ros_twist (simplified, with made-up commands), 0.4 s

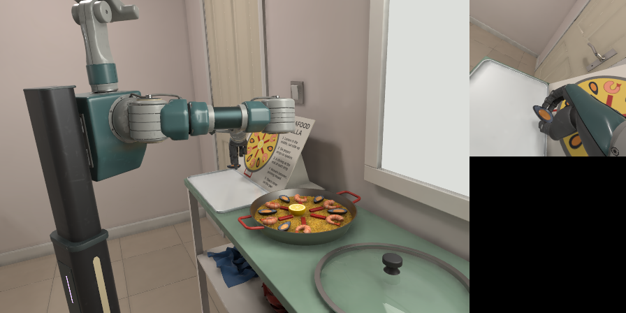R 570 -16 69, 0 1 -100, 74 67 0, 23, tips 15 27 124, 24 66 125, 6 66 125, -10 40 59, -21 40 54. Base. Camera -451 -848 475, 75 61 -27, 61 -79 -7

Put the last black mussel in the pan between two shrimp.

twist: {linear: {x: -0.106, y: -0.200, z: 0.028}, angular: {x: -0.01, y: 0.01, z: -0.52}}
gripper: {position: 0.009}
thumb: {thumb_x: 0.000, thumb_y: 0.000, thumb_z: 0.000}
index: {index_x: 0.000, index_y: 0.000, index_z: 0.000}
middle: {middle_x: 0.000, middle_y: 0.000, middle_z: 0.000}
ring: {ring_x: 0.000, ring_y: 0.003, ring_z: -0.002}
little: {little_x: -0.001, little_y: 0.002, little_z: -0.002}
cmd_vel: {linear: {x: 0.000, y: 0.000}, angular: {z: 0.000}}
